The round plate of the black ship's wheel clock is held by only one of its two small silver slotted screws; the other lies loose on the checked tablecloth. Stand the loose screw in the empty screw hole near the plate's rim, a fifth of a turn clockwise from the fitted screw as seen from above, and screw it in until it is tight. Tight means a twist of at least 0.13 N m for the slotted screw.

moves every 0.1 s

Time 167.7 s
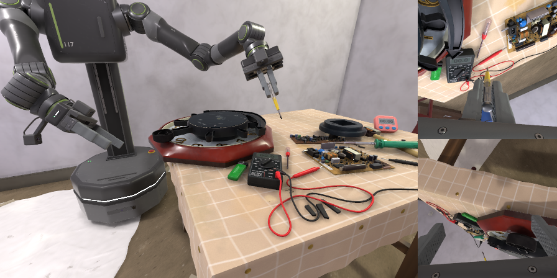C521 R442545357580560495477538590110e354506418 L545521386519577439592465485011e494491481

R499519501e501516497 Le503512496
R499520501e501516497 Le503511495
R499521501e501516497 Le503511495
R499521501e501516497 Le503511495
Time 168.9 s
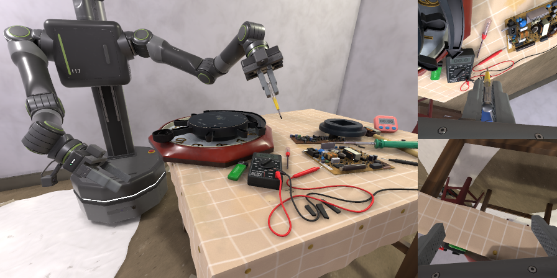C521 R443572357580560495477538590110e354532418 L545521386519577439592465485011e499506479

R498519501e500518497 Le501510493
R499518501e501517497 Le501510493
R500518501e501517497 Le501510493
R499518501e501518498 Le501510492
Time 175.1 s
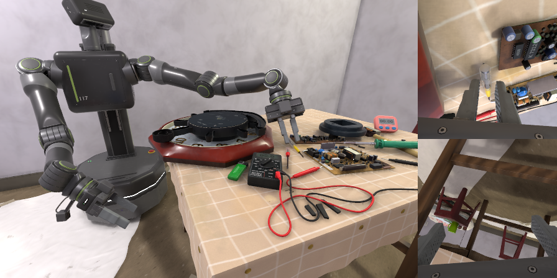C521 R442599357580560495477538590110e354560418 L564557388513580441595473484019e498519465

L495486507
L495482509
L494478510
L494477510
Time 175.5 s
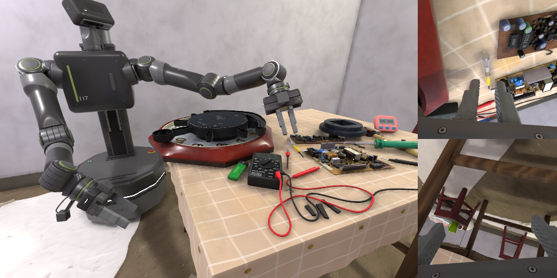C521 R442599357580560495477538590110e354560418 L562550391513580441595473484019e501521470

L495480509
L496486506
hold
hold
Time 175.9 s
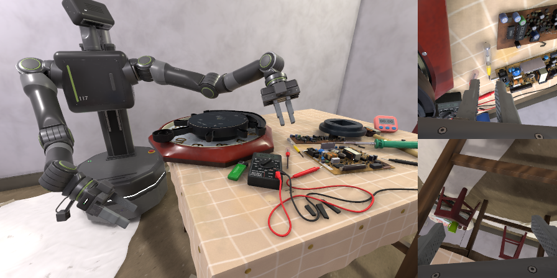C521 R442599357580560495477538590110e354560418 L561545393513580441595473484019e502521474

hold
hold
L499497501
R499495501 L499494501
R499491501e501490497 L499491501e499491496
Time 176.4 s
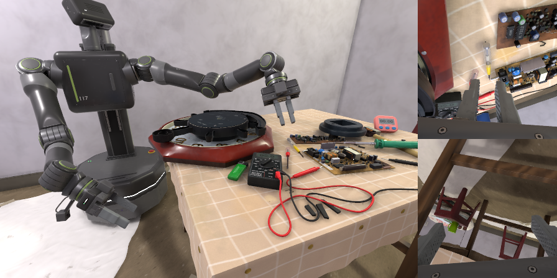C521 R442598357580560495477538590110e354560418 L561544393513580441595473484019e502520473

R500487501e501483497 L499487501e499486497
R500483500e501479497 L498483501e499483497
R499481501e501479498 L498480501e499481497
R499476501e500478498 L499476501e499477496
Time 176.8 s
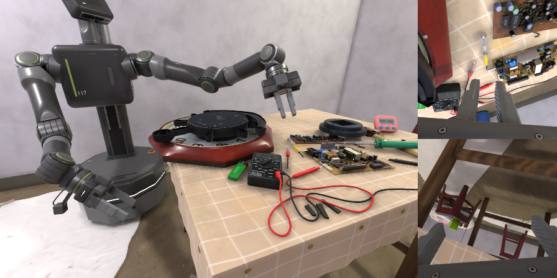C521 R442591357580560495477538590110e354553418 L561537393513580441595473484019e502513473

R499473501e500478498 L499473501e499476496
R499475501e501478498 L498475501e499477496
R499477501e501477498 L498476501e499478496
R499478501e501477498 L499478501e499478496
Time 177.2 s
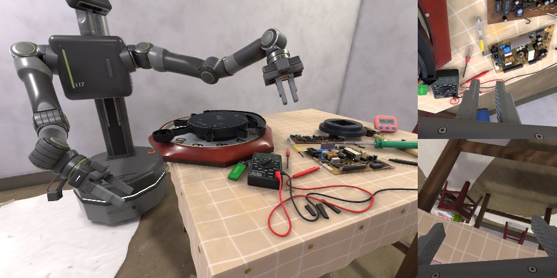C521 R442581357580560495477538590110e354544418 L561526393513580441595473484019e502503473

R499479501e501477498 L499478501e499478496
R499479501e501477497 L499478501e499478496
R499478501e501477497 L498478501e499478496
R499477501e501476497 L498477501e499478496
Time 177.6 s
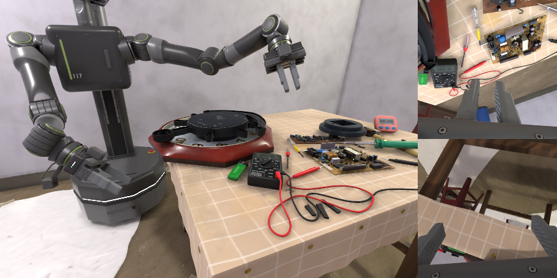C521 R442572357580560495477538590110e354535418 L561517393513580441595473484019e502494473

R499476501e501476497 L498477501e499477496
R499478501e501476497 L499478501e499478496
R499478501e501476497 L499478501e499478496
R499479501e501476497 L498478501e499478496
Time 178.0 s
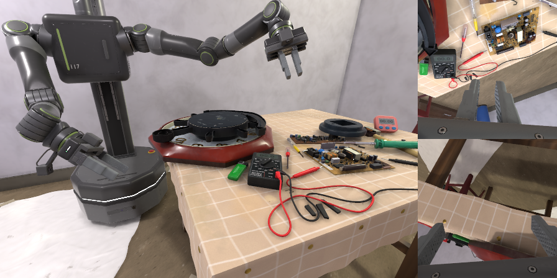C521 R442562357580560495477538590110e354525418 L561508393513580441595473484019e502485473

R499478501e501476497 L498477501e499478496
R499477501e501476497 L498477501e499477496
R499476501e501476497 L499476501e499477496
R499478501e501476497 L499478501e499478496
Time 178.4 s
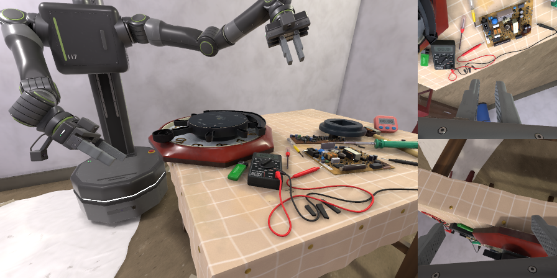C521 R442552357580560495477538590110e354516418 L561498393513580441595473484019e502475473

R499478501e501476497 L498478502e499478496
R499477501e501476497 L498478501e499478496
R499478501e501476497 L498477501e499478496
R499479501e501476497 L498478501e498478496
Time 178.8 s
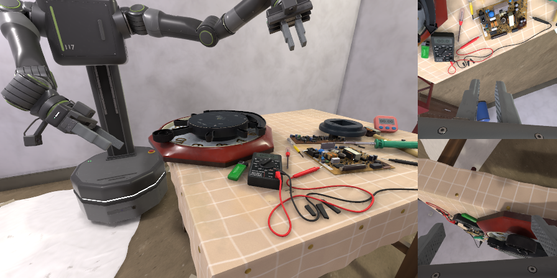C521 R442543357580560495477538590110e354506418 L561489393513580441595473484019e502466473

R499478501e501476497 L499478501e499478496
R499477501e501476497 L499478501e499477496
R499478501e501476497 L498478501e499478496
R499478501e501476497 L498478502e499478496
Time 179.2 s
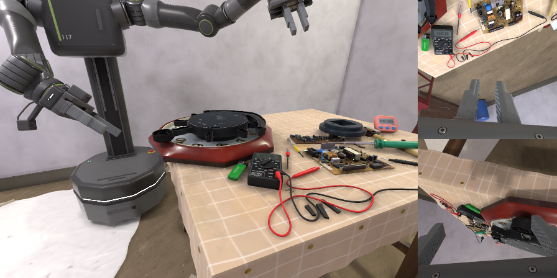C521 R443534357580560495477538590110e354497418 L561480393513580441595473484019e502457473

R499478501e501476497 L498478502e499478496
R498478501e501476497 L498478501e498478496
R498480501e501476497 L498480501e498478496
R499484501e501475496 L498483501e498480496
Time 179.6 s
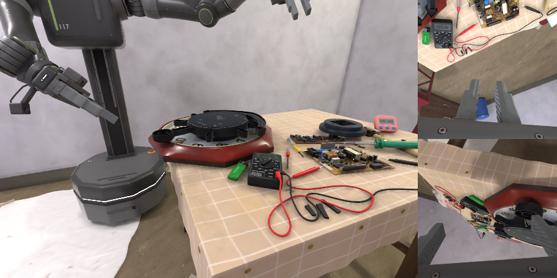C521 R442525357580560495477538590110e354488418 L561471393513580441595473484019e502448474

R499488501e501480496 L498487501e498485496
R499492501e501488497 L498492501e498491496
hold
R499497501
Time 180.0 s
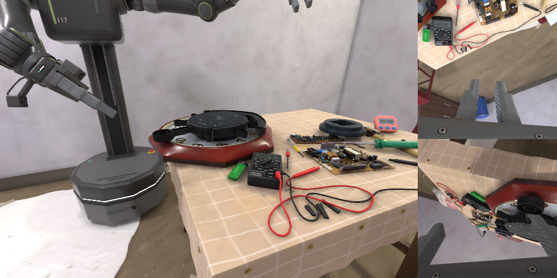C521 R443522357580560495477538590110e354483418 L561468393513580441595473484019e502444474

hold
L498497502
hold
L498499502500500500536
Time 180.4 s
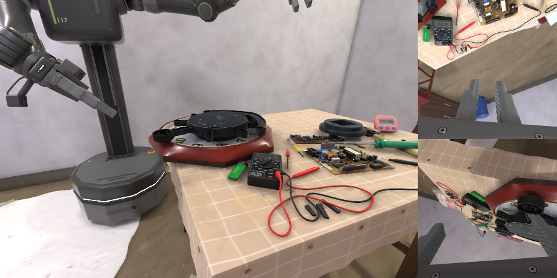C521 R443522357580560495477538590110e354483418 L561467393513580441595473484019e502444474

L492505503502502497500
L482512505504505493500
L470522508506510489500
L461530510509514485500
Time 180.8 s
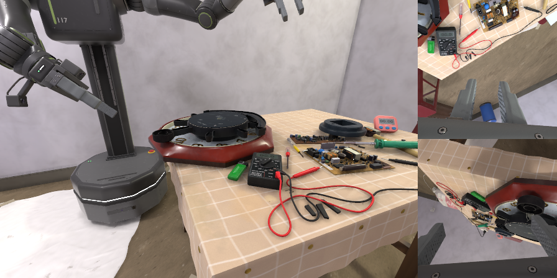C521 R443522357580560495477538590110e354483418 L554473394516582445590465475035e501452479

L457534510511516484500
L455534511512517484500
L454533511512517485500
L455532511512517486500
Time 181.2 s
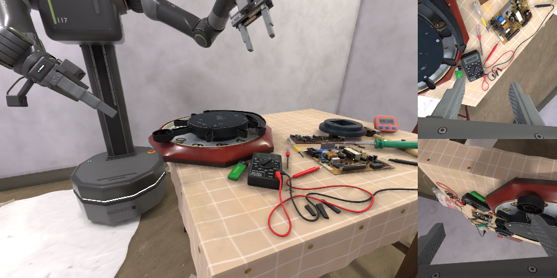C521 R443522357580560495477538590110e354483418 L534489398524586456571453447055e496468486

L455531511513518486500
L454531511514518487500
L454529511515518488500
L454527511516518489500
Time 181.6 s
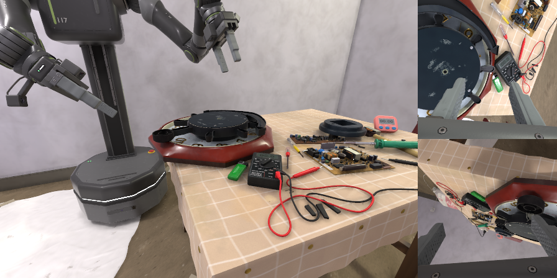C521 R443522357580560495477538590110e354483418 L514503402531590468543457421055e484484485

L453525511516518490500
L453524512516519491500
L453522512516519493500
L453523512517519494500
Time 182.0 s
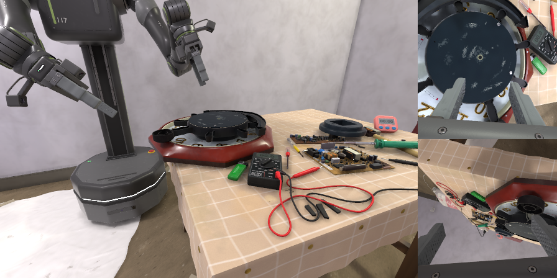C521 R443522357580560495477538590110e354483418 L494514406535592481513475404055e464498480

L455527511517518494500
L459532510516517495500
L470531507511512497500
L483527505506507499500
